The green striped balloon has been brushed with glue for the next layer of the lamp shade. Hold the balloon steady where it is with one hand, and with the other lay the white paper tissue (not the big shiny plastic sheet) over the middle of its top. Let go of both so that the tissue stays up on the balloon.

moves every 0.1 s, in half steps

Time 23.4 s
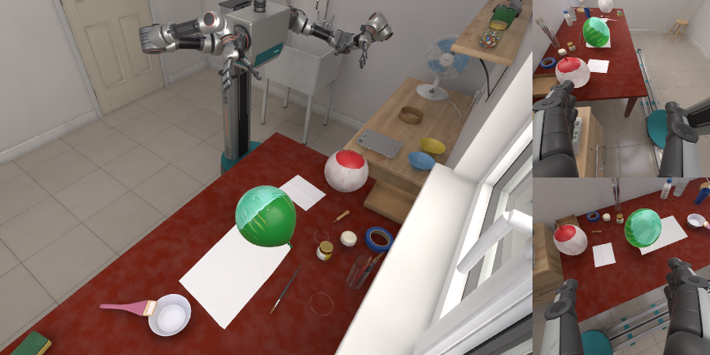C545 R484653544539571441417499444126t500425645i523574647m500574647r477574647e383637592 L613659627442556441429501571126t500576645i523426647m500426647r477426647e630679724

hold
B500498500
B500494500
B500488500
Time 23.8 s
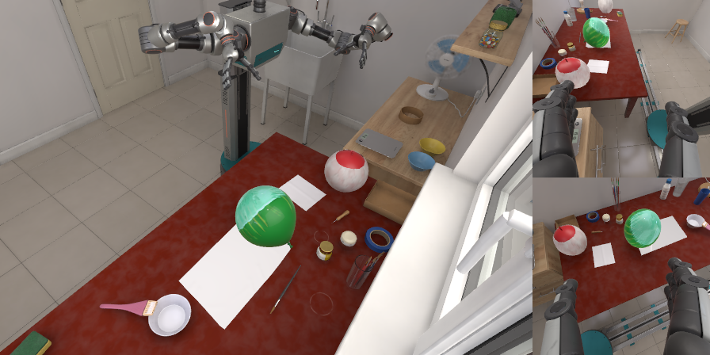C545 R484653544539571441417498444126t500425645i523574647m500574647r477574647e383637592 L613659627442556441429501570126t500576645i523426647m500426647r477426647e629679723

B500482500
B500477500
B500471500
B500465500
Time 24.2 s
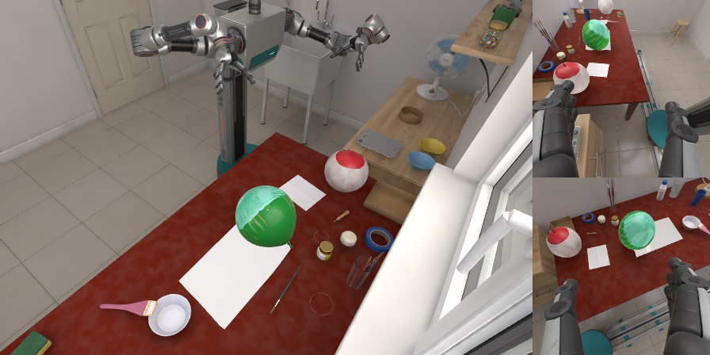C545 R477653534539571441417498444126t500425645i523574647m500574647r477574647e377637584 L605659617442556441429501570126t500576645i523426647m500426647r477426647e623679716

B500460500
B500456500
B500452500
B500448500
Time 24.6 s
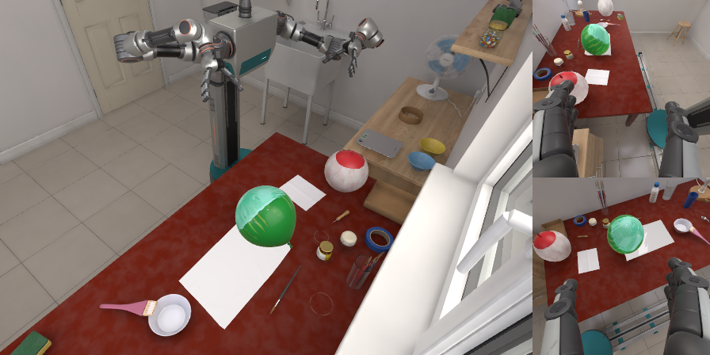C545 R464653517539571441417499444126t500425645i523574647m500574647r477574647e365637568 L593659601442556441429501570126t500576645i523426647m500426647r477426647e612679700

B500443500
B500440500
B500437500
B500434500
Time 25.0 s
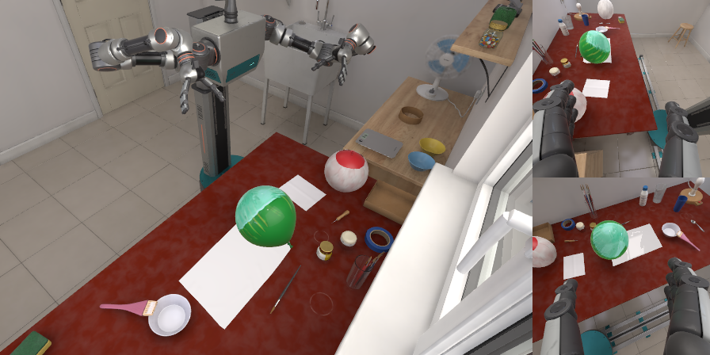C545 R448653495539571441417499444126t500425645i523574647m500574647r477574647e349637547 L577659579442556441429501570126t500576645i523426647m500426647r477426647e596679679

B500432500
B500431500
B500429501
B500428501
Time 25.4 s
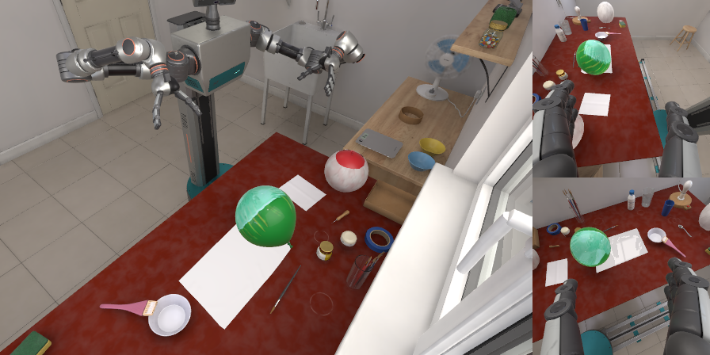C545 R429653470539571441417499444126t500425645i523574647m500574647r477574647e331637522 L558659554442556441429501570126t500576645i523426647m500426647r477426647e577679654

B500428500
B500429500
B499429500
B499430500
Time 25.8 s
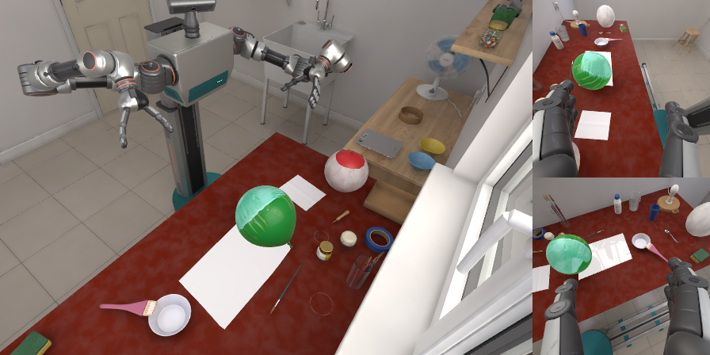C545 R412653448539571441417499444126t500425645i523574647m500574647r477574647e311637496 L541659531442556441429501570126t500576645i523426647m500426647r477426647e558679628

B501432500
B500434500
B499436500
B500439500
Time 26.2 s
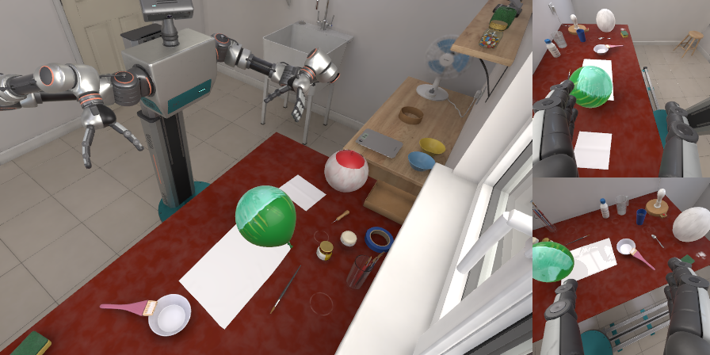C545 R392653421539571441417499444126t500425645i523574647m500574647r477574647e294637472 L521659504442556441429501570126t500576645i523426647m500426647r477426647e540679604

B500443500
B500447500
B500451500
B500455500
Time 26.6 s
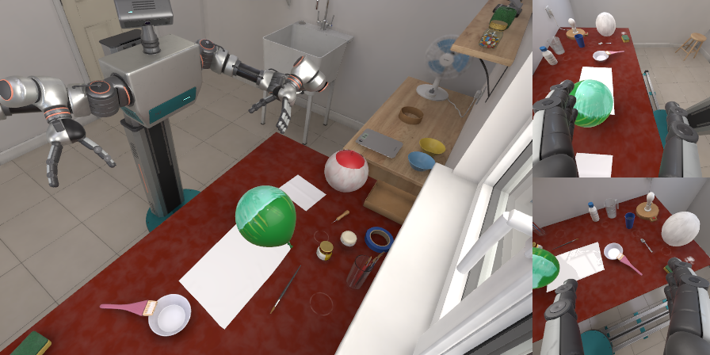C545 R378653402539571441417499444126t500425645i523574647m500574647r477574647e279637453 L507659486442556441429501570126t500576645i523426647m500426647r477426647e526679585

B500459500
B500464500
B500470500
B500476500
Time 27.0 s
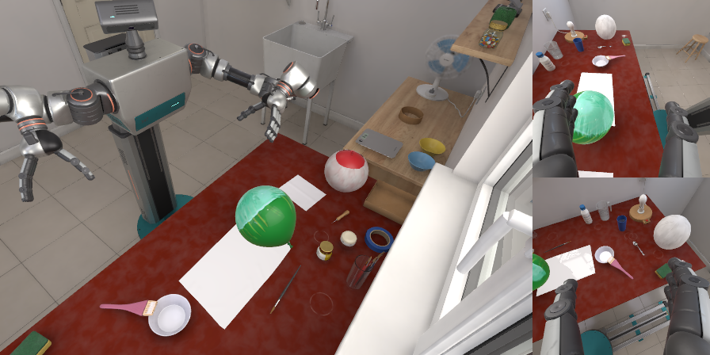C545 R369653390539571441417499444126t500425645i523574647m500574647r477574647e269637440 L498659473442556441429501570126t500576645i523426647m500426647r477426647e516679572

B500481500
B500487500
B500493500
hold
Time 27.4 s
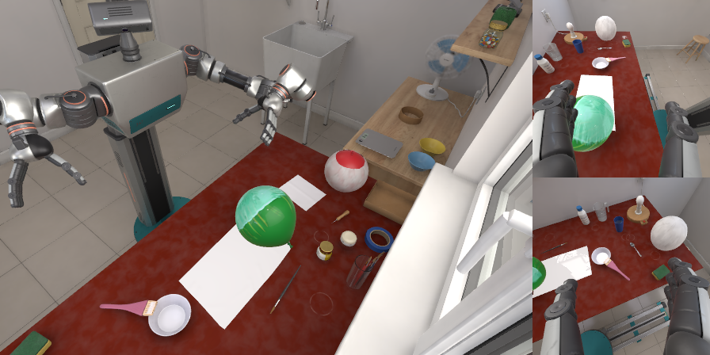C545 R366653386539571441417499444126t500425645i523574647m500574647r477574647e266637435 L495659469442556441429501570126t500576645i523426647m500426647r477426647e512679567

hold
hold
Li500497499r500497499
Li500488494r500488494
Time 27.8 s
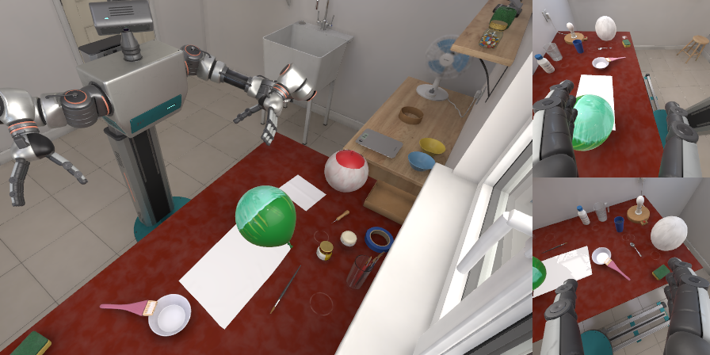C545 R367653387539571441417499444126t500425645i523574647m500574647r477574647e266637435 L495659470442556441429501570126t500576645i523425646m500426647r477425646e512679567

Li500486493r500486493
Li500481489r500481489
Li500485491r500485491
Li500487491r500487491
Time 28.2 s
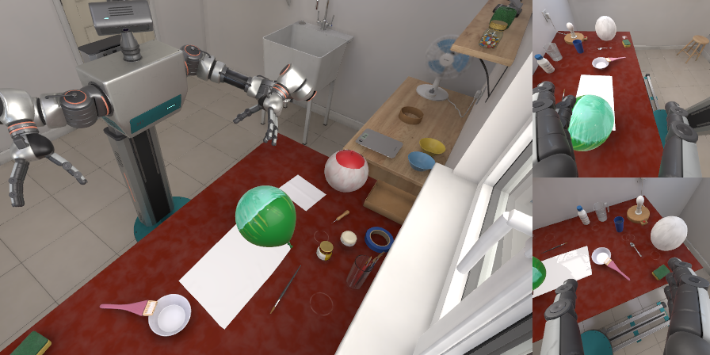C545 R366653386539571441417499444126t500425645i523574647m500574647r477574647e266637435 L495659470442556441429501570126t500576645i523406636m500426647r477406636e512679567

Li500491493r500491493
hold
hold
Rt500496498i500504498m500504498r500504498
Rt500488493i500513494m500513494r500513494
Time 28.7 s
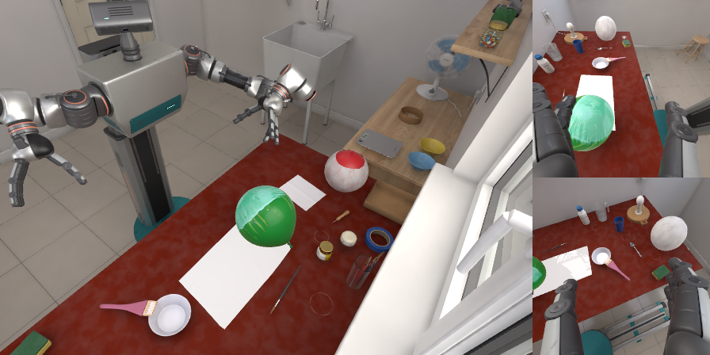C545 R366653386539571441417499444126t500424645i523574646m500574646r477574646e266637435 L495659470442556441429501570126t500576645i523398630m500426647r477398630e512679567

Rt500479485i500522487m500522487r500522487
Rt500476482i500523485m500523485r500523485
Rt500481485i500518487m500518487r500518487
Ri500510492m500510492r500510492
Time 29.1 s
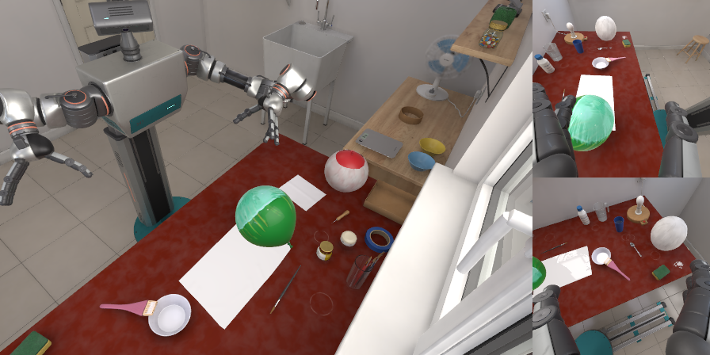C545 R366653386539571441417499444126t500403630i523598632m500598632r477598632e266637435 L495659470442556441429501570126t500576645i523398629m500426647r477398629e512679567

hold
hold
R518510506500494500500 L508512507502498493500t500498500m500502500
R536520513499488498500t500500499 L516526518504496486500t500493500m500507500
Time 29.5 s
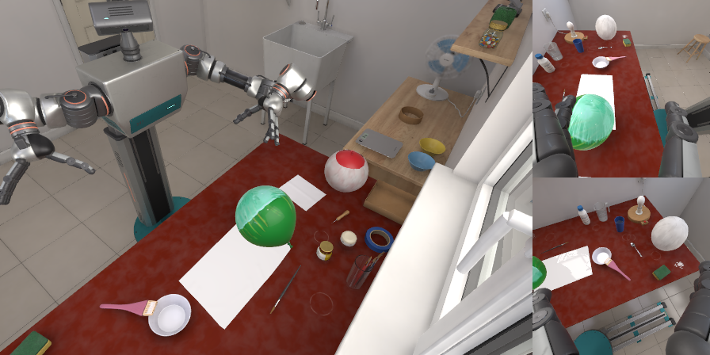C545 R367653387539571441418499443126t500398626i523602629m500602629r477602629e266637434 L495660470443556441429502570126t500575645i523398629m500426647r477398629e512679568

R555528518499484496500 L525538526506496482500t500488500m500512500
R569534522499480496500 L530546532510496477500t500489500m500511500
R577540526499476496500 L536554536511494471500t500491500m500511500
R581544528499474496500 L538558539509492470500t500493500m500511500
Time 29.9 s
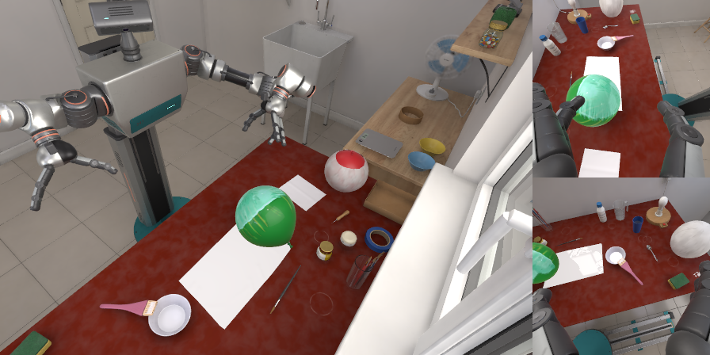C545 R382662392550569448428500431126t500398625i523602629m500602629r477602629e272639424 L502671477457570443427510567106t500563646i523398629m500440647r477398629e514678577

R583544528498474494500 L537560540511492469500t500494500m500511500
R585544530498474494500 L537562540512494470500t500494499m500511500
R583544528499474496500 L539560540512494470500t500493499m500511500
R585544527499474496500 L539560540511492469500t500493499m500511500
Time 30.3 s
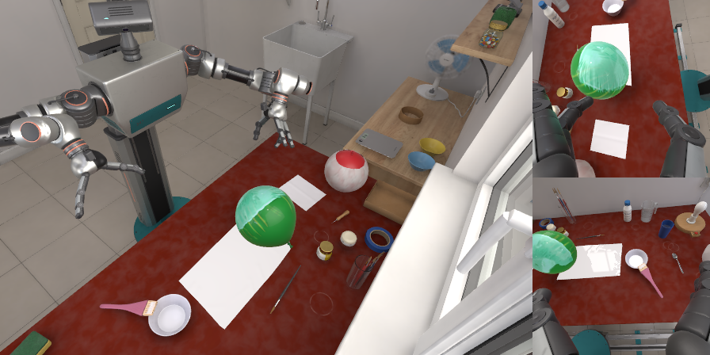C545 R401671399562566458443502418126t500398625i523602629m500602629r477602629e284644410 L511685486478582447427522565086t500556645i523398629m500453647r477398629e514678588

R585544527498474494500 L538562539511492469500t500492500m500512500
R583544528498476494500 L538562539512492470500t500491500m500512500
R583542528498476494500 L538560539512492470500t500491500m500510500
R583544528498474494500 L538560539511494469500t500491500m500505500
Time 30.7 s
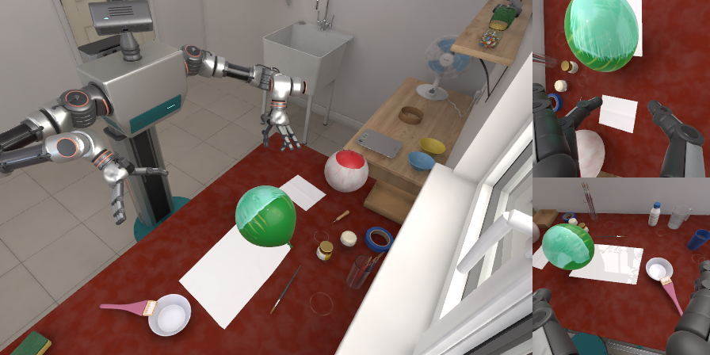C545 R421681406572563470460502408126t500398625i523602629m500602629r477602629e300653398 L520699495501589454430533563064t500547645i523398629m500466647r477398629e513679598

R583544528499474496500 L537562540511494469500t500491500m500503500
R583544528499474496500 L537562540512492470500t500491500
R583544528498474494500e570542476 L538564539512492470500t500493500
R584544526498474494500 L540568535512494473500t500494499i500501501m500512497r500501501
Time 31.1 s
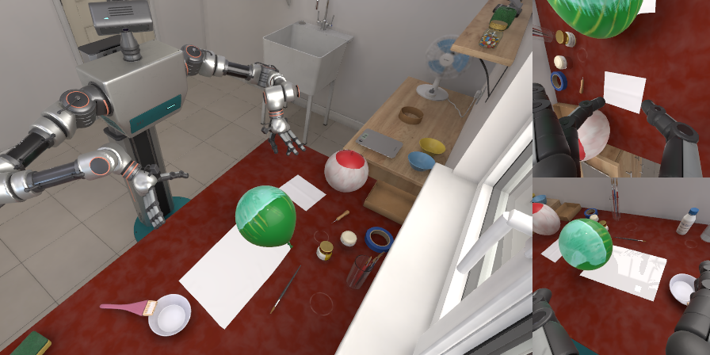C545 R440691413579560485480502402126t500398625i523602629m500602629r477602629e317663391 L529713504525590463435544563052t500538645i523398629m500469647r477398629e511680607

R584542526498474494500 L541574529514494479500t500498500i500500499m500501500r500500499
R585544527499476496500 L542580521516494488500t500498500m500500499
R584544526499476496500 L542582508517496499500t500496500m500495501
R584544526499474493500 L540582496517498509500i500496496r500496496
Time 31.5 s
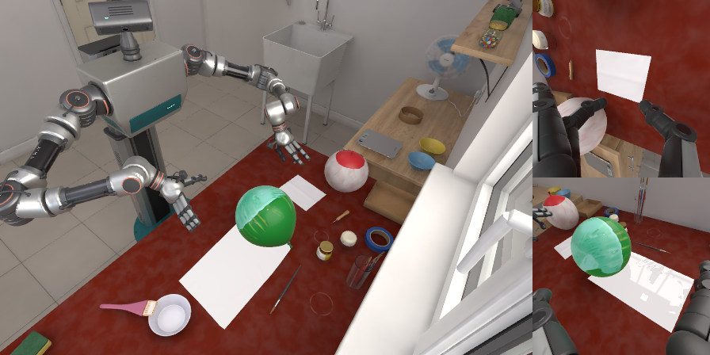C545 R459701420582557501499502400126t500398625i523602629m500602629r477602629e334674389 L539730509534591475437541566046t500535645i523401632m500471646r477401632e510683606

R578542525499476493500 L534574488518500516500i500496496r500496496
R570538521499480496500 L528566483516500520500i500496496r500496496
R559530517499482496500 L523552484512500519500r500496496
R547522514499486496500 L519542488510500515500r500496496
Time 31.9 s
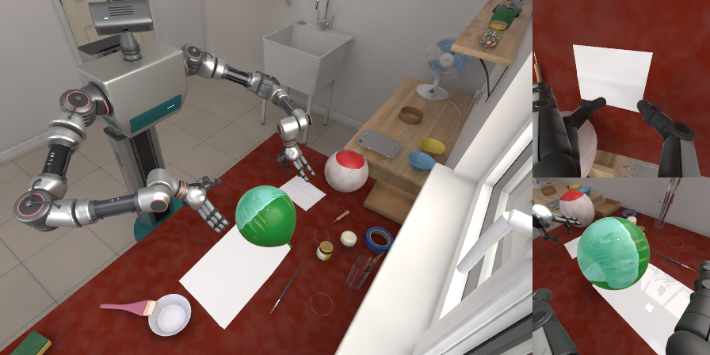C545 R475709425583554514517501401126t500398625i523602629m500602629r477602629e348682391 L545746507520597487432524570045t500533645i523401633m500470647r477401632e510687594

R534518511499490496500e534508504 L514532492507500509500r500496496
R527514509499492498500e525508503 L508522494505500506500i500496496
R515506503e515506503
R504504502500498500500e503502500 L502502499
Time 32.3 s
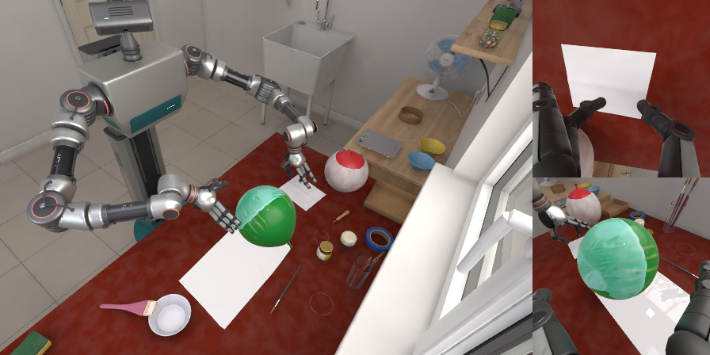C545 R481712427582553519523500403126t500398625i523602629m500602629r477602629e354684392 L547751505514599491431517570045t500532645i523402633m500470647r477401633e510689589

Li500496496r500496496
hold
hold
hold
